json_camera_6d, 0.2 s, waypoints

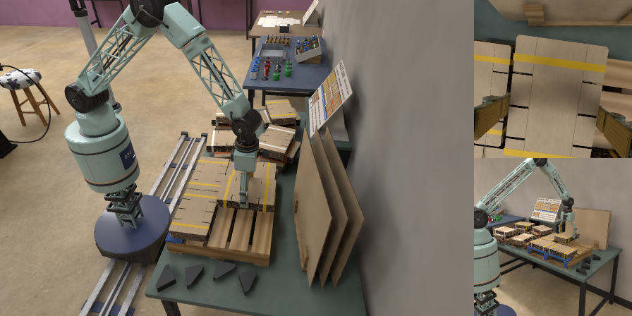R 43 141 1212, 3 78 63, -17 63 -76, 149. Base. Camera 1055, -3 -78 -63
{"arm": {"position": [0.043, 0.141, 1.212], "rotation": [0.985, 0.088, -0.151, -0.173, 0.626, -0.761], "gripper": 0.149}, "base": [0.000, 0.000, 0.000]}

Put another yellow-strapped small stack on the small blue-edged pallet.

{"arm": {"position": [0.043, 0.139, 1.212], "rotation": [0.985, 0.087, -0.152, -0.172, 0.626, -0.760], "gripper": 0.141}, "base": [0.000, 0.000, 0.000]}
